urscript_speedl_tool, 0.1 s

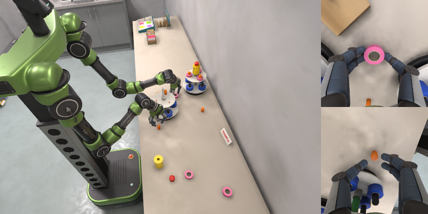R -87 974 769, 0 100 0, -97 0 -22, 30, tips 0 -24 145, 12 23 147, -12 23 146. L 41 1027 1075, 0 100 0, 67 0 75, 40, tips 0 29 146, 12 -28 147, -12 -28 147. Base. Camera 1044, -5 73 68, 100 7 0

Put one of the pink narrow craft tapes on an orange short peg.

speedl(in_tool([0.000, 0.000, 0.000, 0.00, 0.00, 0.00]), a=5) # right
rq_move(194) # right
set_thumb([0.000, 0.000, 0.000]) # right
set_index([0.000, 0.000, 0.000]) # right
set_middle([0.000, 0.000, 0.000]) # right
speedl(in_tool([0.000, 0.000, 0.000, 0.00, 0.00, 0.00]), a=5) # left
rq_move(207) # left
set_thumb([0.000, -0.040, -0.019]) # left
set_index([0.000, 0.022, -0.011]) # left
set_middle([0.000, 0.022, -0.011]) # left
set_base([0.000, 0.000, 0.00])
